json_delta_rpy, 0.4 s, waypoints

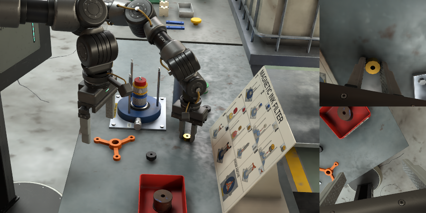R 564 -266 283, 0 0 -100, 0 -100 0, 110. L 669 155 13, 0 0 -100, -100 8 0, 29. Base. Camera 1039 -1116 947, -30 80 -53, 92 38 5

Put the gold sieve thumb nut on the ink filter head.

{"right": {"position": {"x": -0.2, "y": 0.0, "z": 0.3}}, "left": {"position": {"x": -0.8, "y": 0.5, "z": 12.4}, "rotation": {"roll": 0.0, "pitch": 0.0, "yaw": 2.0}, "grip": 0.00}}
